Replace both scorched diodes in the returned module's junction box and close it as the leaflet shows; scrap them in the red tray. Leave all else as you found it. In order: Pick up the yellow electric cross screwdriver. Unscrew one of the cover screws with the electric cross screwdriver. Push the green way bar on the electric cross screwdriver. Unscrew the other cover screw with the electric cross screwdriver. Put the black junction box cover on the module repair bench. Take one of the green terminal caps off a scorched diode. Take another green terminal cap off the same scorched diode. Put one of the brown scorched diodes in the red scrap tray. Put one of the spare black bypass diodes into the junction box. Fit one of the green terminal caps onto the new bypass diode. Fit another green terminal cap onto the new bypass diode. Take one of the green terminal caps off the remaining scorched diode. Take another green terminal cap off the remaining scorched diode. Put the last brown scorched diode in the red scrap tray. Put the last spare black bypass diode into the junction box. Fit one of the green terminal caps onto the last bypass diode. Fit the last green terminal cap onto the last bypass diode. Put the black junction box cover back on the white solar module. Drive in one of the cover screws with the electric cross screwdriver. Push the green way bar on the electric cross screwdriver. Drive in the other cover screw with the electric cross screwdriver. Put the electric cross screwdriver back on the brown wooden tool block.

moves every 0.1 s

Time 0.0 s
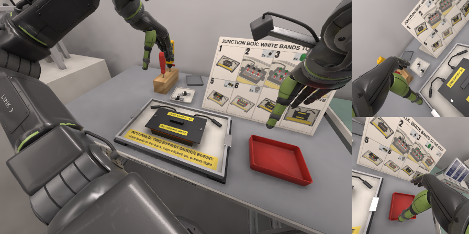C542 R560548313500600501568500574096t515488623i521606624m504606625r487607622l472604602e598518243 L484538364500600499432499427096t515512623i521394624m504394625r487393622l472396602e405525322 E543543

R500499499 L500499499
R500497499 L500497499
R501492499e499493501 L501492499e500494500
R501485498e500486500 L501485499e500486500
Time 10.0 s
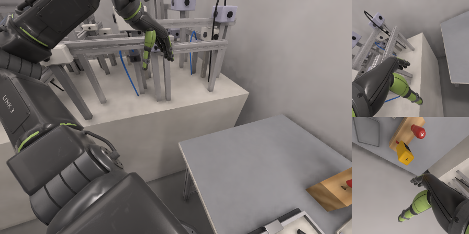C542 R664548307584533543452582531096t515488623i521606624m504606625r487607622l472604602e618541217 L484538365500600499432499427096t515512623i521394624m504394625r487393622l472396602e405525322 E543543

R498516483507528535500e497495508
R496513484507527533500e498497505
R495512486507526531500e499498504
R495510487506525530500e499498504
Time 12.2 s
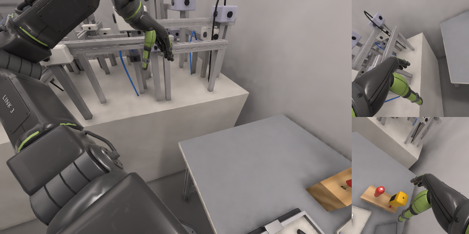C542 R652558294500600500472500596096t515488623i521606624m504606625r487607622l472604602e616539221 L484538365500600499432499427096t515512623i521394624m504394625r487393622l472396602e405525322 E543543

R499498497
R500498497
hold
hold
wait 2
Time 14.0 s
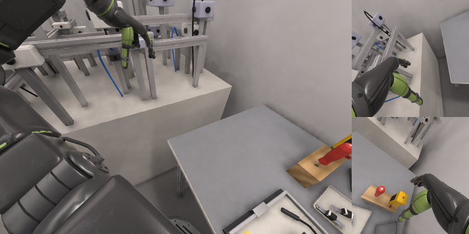C544 R639557319500600500456500590096t515488623i521606624m504606625r487607622l472604602e616539242 L461538361500600499445499416096t515512623i523394624m506394625r490460566l479461560e391525305 E533544

E385517
E388517
E411513
E445508
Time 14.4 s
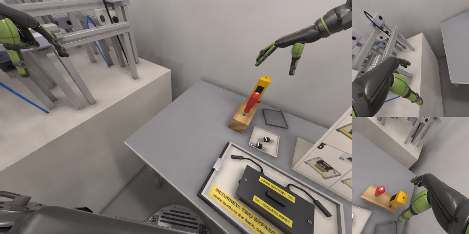C548 R588556373500600500421500562096t515488623i521606624m504606625r487607622l472604602e601538293 L410536333500600499487499401096t515512623i523394624m506394625r490460566l479461560e370524253 E507548

hold
hold
hold
hold
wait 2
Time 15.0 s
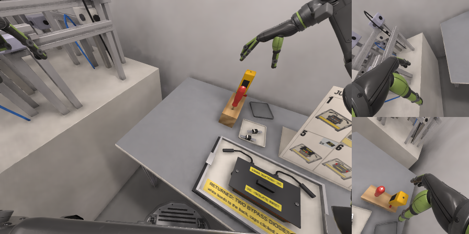C548 R580556378500600500418500557096t515488623i521606624m504606625r487607622l472604602e598537299 L404536328500600499493499400096t515512623i523394624m506394625r490460566l479461560e369524245 E504548

R499511500t500506501i500494501m500493500r500493500l500495503
R497523501500499500500t500512501i500488501m500488500r500488500l500491505
R498532501t500512501i500486501m500488500r500488500l500491504e508517498
R499534501t500513500i500488500m500488500r500488500l501490504e510517494
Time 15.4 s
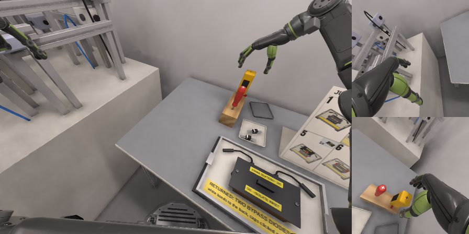C548 R579565379500600500417500556081t515499624i521594626m504596625r488596622l472596606e600542299 L404536328500600499493499400096t515512623i523394624m506394625r490460566l479461560e369524245 E504548

R500536499t500504500i500499500m500499500r500494500l501495502
R500534498t500516500i500493500m500496500r500494500l500495502
R501527498t500504500i500499500m500499500l500497501
R501518499t501516499i500491500m500494500
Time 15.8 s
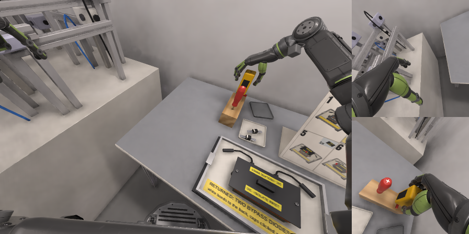C548 R578578379500600500418500557064t515510625i521587626m504591625r488588622l472590609e603550296 L404536328500600499493499400096t515512623i523394624m506394625r490460566l479461560e369524245 E504548

R500508499t500496500i500500499m500496500
R500502499
Ri500503500
hold
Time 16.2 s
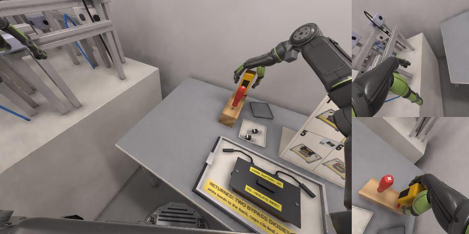C548 R579582379500600500418500557063t515509625i521586625m504586625r488587622l472589609e604551296 L404536328500600499493499400096t515512623i523394624m506394625r490460566l479461560e369524245 E504548

Rt500504500i500494501m500495500r500495500l500495500
Rt500504500i500495500
Rt500504500i500496500m500495500r500495500l500496500
Rt500504500i500496500m500495500r500495500l500496500
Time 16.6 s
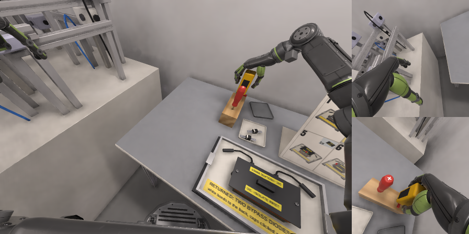C548 R579582379500600500418500557055t515512625i521581625m504582625r488582622l473583609e604551296 L404536328500600499493499400096t515512623i523394624m506394625r490460566l479461560e369524245 E504548

Ri500495500m500495500r500495500l500496500
Rt500504500i500495500m500495500r500495500l500496500
Rt500504500i500494500m500495500r500495500l500496500
Rt500504500i500495500m500495500r500495500l500496500
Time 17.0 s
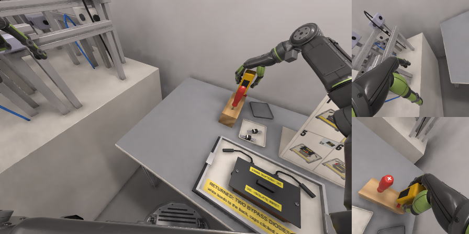C548 R579581379500600500418500557045t515516625i521575626m504575625r488576622l473579609e604551296 L404536328500600499493499400096t515512623i523394624m506394625r490460566l479461560e369524245 E504548

Rt500504500i500494500m500495500r500495500l500496500
Rt500505500i500494500m500499500r500495500l500496500
Rt500506499i500497499m500498499r500494500l500493500
Rt501519496i500491498m500495499
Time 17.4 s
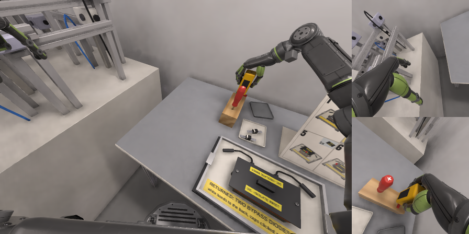C548 R579581379500600500418500557039t515518625i521572626m504573626r488570622l472574609e604551296 L404536328500600499493499400096t515512623i523394624m506394625r490460566l479461560e369524245 E504548

Rt502531491i500485496m500491498
Rt503534489i499482495m500490497r500495498
Rt503534488i499480494m500488496r500494498l500498500
Rt502534489
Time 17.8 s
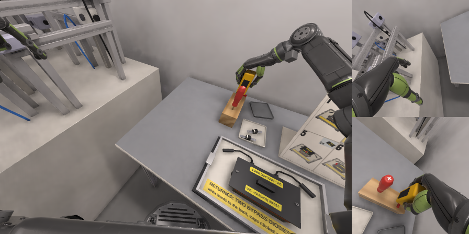C548 R579582379500600500418500557036t516521624i521572625m504572625r487568621l472569609e604551296 L404536328500600499493499400096t515512623i523394624m506394625r490460566l479461560e369524245 E504548

Ri500479494r501496499
hold
hold
R500489499 L510504493500501495500t500489501i501515501m500512500
